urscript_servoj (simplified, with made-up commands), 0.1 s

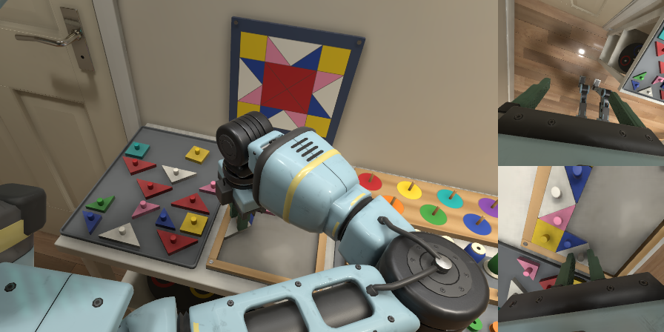R joints 118 71 -89 121 88 -88 105, 434 -337 30, 0 1 -100, -82 -57 -1, 23. L joints 145 50 -82 115 115 -106 70, 421 223 241, 0 0 -100, 0 -100 0, 110. Torso joints 326. Camera 29 -382 579, 71 6 -70, 14 -99 6
right: servoj([2.0613, 1.2341, -1.5489, 2.1133, 1.5297, -1.5331, 1.8411])
right: rq_move(201)
left: servoj([2.5356, 0.8712, -1.4390, 2.0101, 2.0028, -1.8441, 1.2185])
left: rq_move(0)
set_torso([0.326])

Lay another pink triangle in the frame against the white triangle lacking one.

right: servoj([2.0676, 1.2349, -1.5429, 2.1145, 1.5375, -1.5420, 1.8413])
